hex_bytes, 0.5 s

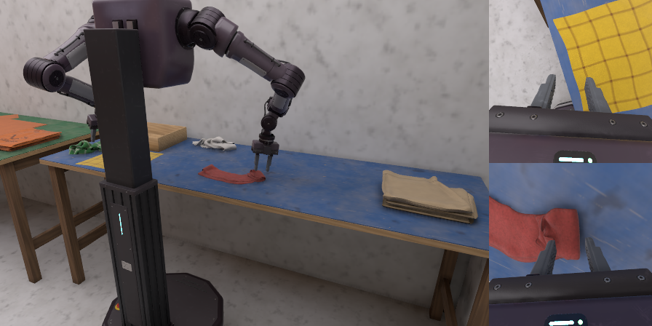R 79 529 1371, -13 99 -3, 98 13 17, 43. L -661 420 1458, -38 88 28, 71 8 69, 43. Base. Camera 576, 0 35 94, 100 0 0

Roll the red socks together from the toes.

80084894C8AE7FB7929C58008008008008008009BC800800800
